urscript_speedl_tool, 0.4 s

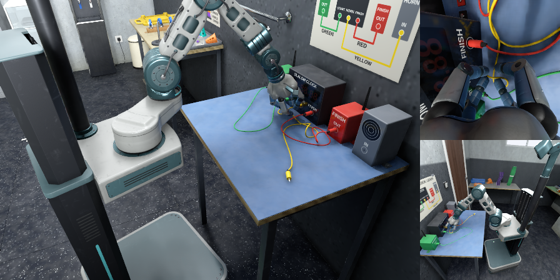R 297 569 1005, 46 87 19, -84 35 42, 23, tips 0 -16 157, 26 0 158, 0 26 158, -16 0 157. Base. Camera 614, -2 58 81, 100 4 0

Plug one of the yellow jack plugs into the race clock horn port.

speedl(in_tool([0.012, 0.015, -0.079, 0.01, 0.01, 0.01]), a=5)
rq_move(218)
set_thumb([0.000, 0.000, 0.000])
set_index([0.000, 0.000, 0.000])
set_middle([0.000, 0.000, 0.000])
set_ring([0.000, 0.000, 0.000])
set_base([0.001, 0.000, -0.001])
